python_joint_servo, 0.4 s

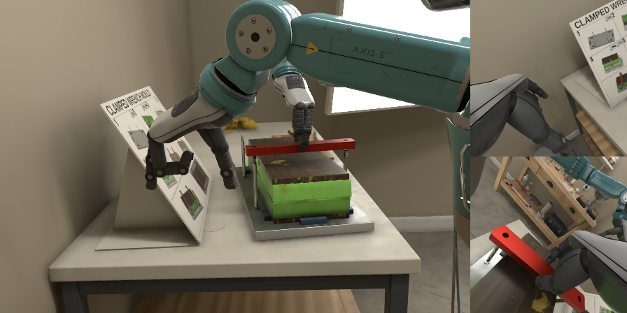R joints 108 4 -77 75 110 -73 -37, 491 110 955, 2 1 -100, -30 96 0, 12, tips 15 28 124, 16 66 125, 6 45 63. L joints 115 74 -84 83 96 -63 23, 610 447 977, 6 -33 -94, -99 -14 -1, 62, tips 15 5 124, 15 -99 125, 6 -43 74. Torso joints 166. Base. Camera 426 947 1136, 23 -94 -24, -97 -22 -5
right.servo_j([1.889, 0.070, -1.338, 1.306, 1.921, -1.271, -0.652])
right.gripper.move(0.012)
right.move_thumb(0.015, 0.028, 0.124)
right.move_index(0.016, 0.066, 0.125)
right.move_middle(0.006, 0.045, 0.063)
left.servo_j([2.004, 1.297, -1.474, 1.443, 1.676, -1.100, 0.398])
left.gripper.move(0.062)
left.move_thumb(0.015, 0.005, 0.124)
left.move_index(0.015, -0.099, 0.125)
left.move_middle(0.006, -0.043, 0.074)
torso.move(0.166)
base.move(0.000, 0.000, 0.000)

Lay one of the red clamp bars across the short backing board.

right.servo_j([1.877, 0.077, -1.343, 1.328, 1.905, -1.253, -0.645])
right.gripper.move(0.000)
right.move_thumb(0.019, 0.061, 0.110)
right.move_index(0.021, 0.034, 0.111)
left.servo_j([2.004, 1.298, -1.474, 1.444, 1.676, -1.100, 0.398])
left.move_thumb(0.015, 0.005, 0.125)
left.move_middle(0.006, -0.044, 0.074)
